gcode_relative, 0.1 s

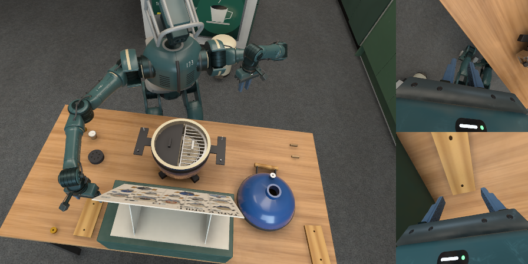R 579 -470 838, 1 1 -100, -37 -93 -1, 85. L 255 302 1003, 1 0 -100, 26 -97 1, 28. Base. Camera 1015 -172 1879, -53 18 -83, 25 97 5

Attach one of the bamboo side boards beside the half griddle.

T1 G91 G1 X0.8 Y-0.3 Z-0.4
